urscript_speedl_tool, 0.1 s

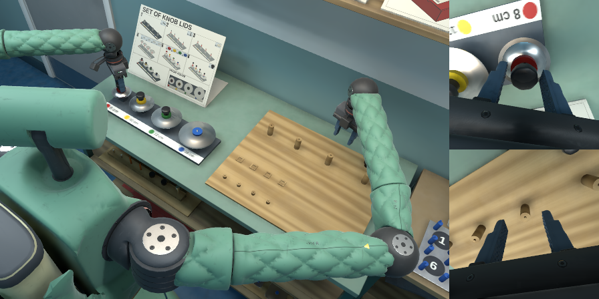R 457 980 880, -1 100 0, 67 0 -74, 49. L -381 1030 1173, 0 100 0, -49 0 87, 46. Base. Camera 1124, 3 77 64, 100 -4 0

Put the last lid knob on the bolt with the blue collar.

speedl(in_tool([0.137, 0.199, 0.042, 0.01, 0.04, -0.35]), a=5) # right
rq_move(142) # right
speedl(in_tool([0.000, 0.000, 0.000, 0.00, 0.00, 0.00]), a=5) # left
rq_move(148) # left
set_base([0.000, 0.000, 0.00])
